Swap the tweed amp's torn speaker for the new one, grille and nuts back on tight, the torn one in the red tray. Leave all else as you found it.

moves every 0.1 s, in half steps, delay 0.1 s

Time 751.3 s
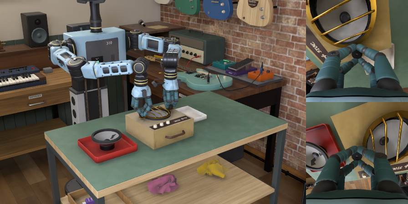C521 R485667644500600500593500538000t519494630i519507630m481505629r481498629e412621667 L519667668500600500473500596000t519506630i519493631m481496629r481508631e522616745

R496500502500352500500r500488502 L497500503500352500500t500505501m500493501
R496500502500346500500m500503500r500496500 L499502501500346500500
R497502500500344500500 L499502501500344500500m500499500
R499502501500342500500r500501500 L499502501501342499500
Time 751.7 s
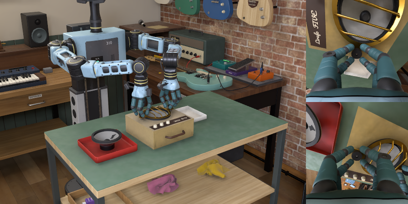C521 R485667644500600500546500589012t519486631i519514631m481515631r481484631e412620667 L518667669499600500417500556012t519515631i519486631m481485631r481514631e522616745

R497502503500342500500r500501500 L499500501501342499500
R497500503500342500500 L497500503500342500500
R497500503500342500500 L497500503499342499500
R499500501500342500500 L497502503499342499500
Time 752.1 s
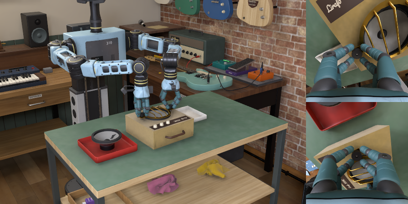C521 R485667644500600500466500594013t519486631i519514631m481515631r481485631e412619666 L519667668500600500403500477013t519515631i519486631m481485631r481515631e522617745

R497502503500342500500 L497502503500342500500
R497500503501342499500 L499502501500342500500
R496500502500342500500 L499502501500342500500
R497500500500342500500 L499500501500342500500
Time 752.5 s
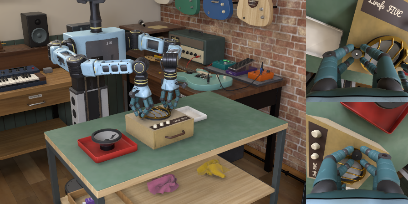C521 R485667644500600500408500539013t519486631i519514631m481515631r481485631e411618666 L518667669500600500451500413013t519515631i519486631m481485631r481515631e522617745

R497500500500342500500 L497500503500342500500
R497500503500342500500 L497500503500342500500
R497502503500342500500 L497500503500342500500
R497502503500342500500 L499502501500342500500
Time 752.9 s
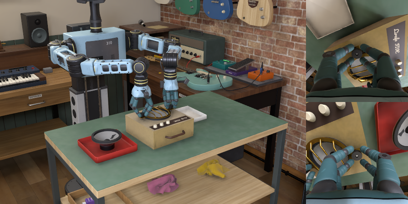C521 R485667644500600500414500449013t519486631i519514631m481515631r481485631e411617666 L518667669500600500540500409013t519515631i519486631m481485631r481515631e522618745

R499502501501342499500 L499502501500342500500
R499500501501340499500 L499502501500342500500e494508494
R499500501501340499500 L499500501500342500500
R496500502500342500500 L497500503500342500500
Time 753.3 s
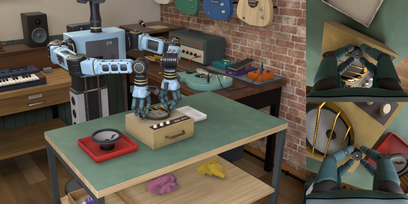C521 R485667644500600500469500405013t519486631i519514631m481515631r481485631e411617666 L519667668500600500591500458013t519515631i519486631m481485631r481515631e522619745

R496500502500342500500 L497500503500342500500
R497502503500342500500 L497502503500342500500
R497502503500350500500 L499502501500350500500
R497502503500388500500 L499502501500388500500
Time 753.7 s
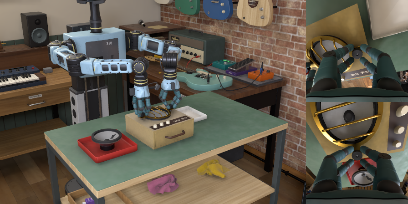C521 R485667644500600500549500413013t519486631i519514631m481515631r481485631e411616666 L518667668500600500592500538013t519515631i519486631m481485631r481515631e522620745

R497500503500432500500
hold
L499500504
hold
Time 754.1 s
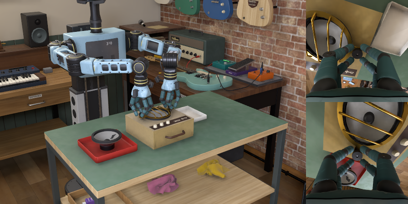C521 R485667644500600500584500446013t519486631i519514631m481515631r481485631e411616666 L518667668500600500564500577013t519515631i519486631m481485631r481515631e522620745

R499502501
hold
hold
Rt500504500i500495500m500496500r500505500 Lt500495500i500504500m500505500r500496500
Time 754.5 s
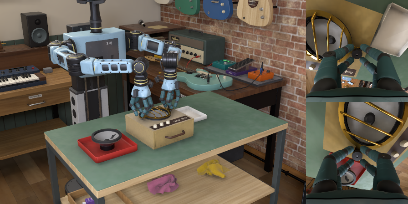C521 R485667644500600500585500447013t519486631i519514631m481515631r481485631e411616666 L519667669500600500563500577013t519515631i519486631m481485631r481515631e522620745

hold
Rt500504500i500495500r500505500 Lt500494500i500505500r500496500
Rt500504500i500495500m500496500r500505500 Lt500494500i500505500m500505500r500495500
Rt500504500i500495500m500496500r500505500 Lt500494500i500505500m500505500
